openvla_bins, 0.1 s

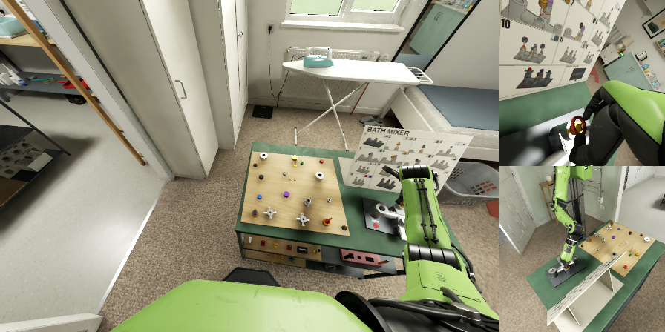R 638 146 684, 8 78 62, 95 -26 20, 14, tips 17 26 106, 17 66 108, 6 44 70, -10 41 62. Base. Camera 734, 0 -61 -80

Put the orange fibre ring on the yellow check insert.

129 129 127 128 129 129 33 128 128 128 128 128 128 128 128 128 128 128 128 128 128 128
